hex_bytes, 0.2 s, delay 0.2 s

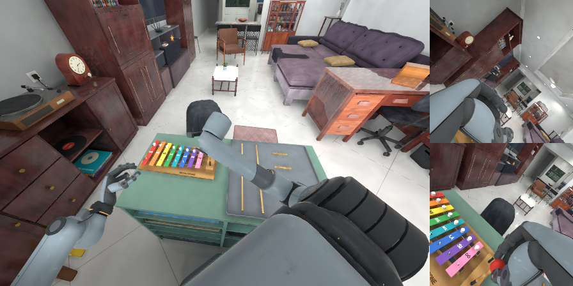R -27 479 453, -5 100 -1, -8 1 100, 15, tips 16 29 124, 25 60 125, 6 60 124, -14 43 56. L -315 475 310, 75 0 67, 66 9 -74, 26, tips 17 -26 124, 25 -68 124, 6 -68 125, -13 -40 66. Base. Head -32 46. Camera 681, 0 72 70, 100 0 0

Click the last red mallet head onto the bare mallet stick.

800800800800800800D3A7F87B380380083B809800822803800800800800800800800800800BAA800800800800800800800800800800800800800800800800800
